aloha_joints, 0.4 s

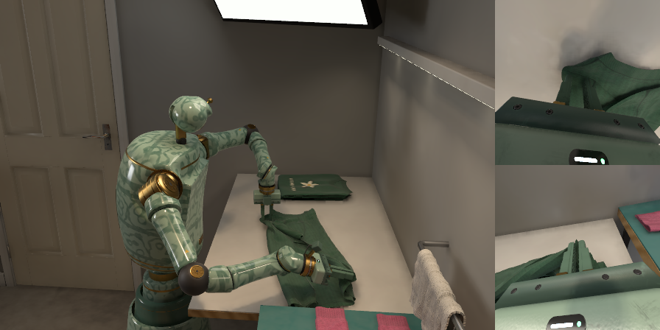R joints 51 46 -52 95 8 -36 -109, 696 -264 900, 95 17 -26, 17 -98 1, 7. L joints 104 58 -112 130 104 -88 18, 386 241 837, 0 1 -100, 99 16 0, 22. Torso joints 255. Base. Camera 575 -1563 1708, -14 93 -33, 99 14 -1
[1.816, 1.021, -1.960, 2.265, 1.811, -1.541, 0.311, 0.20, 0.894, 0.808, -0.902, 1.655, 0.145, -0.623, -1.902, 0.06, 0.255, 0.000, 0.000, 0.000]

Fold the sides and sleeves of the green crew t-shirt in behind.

[1.813, 1.049, -1.966, 2.279, 1.803, -1.545, 0.299, 0.20, 0.894, 0.808, -0.902, 1.655, 0.145, -0.625, -1.902, 0.04, 0.255, 0.000, 0.000, 0.000]
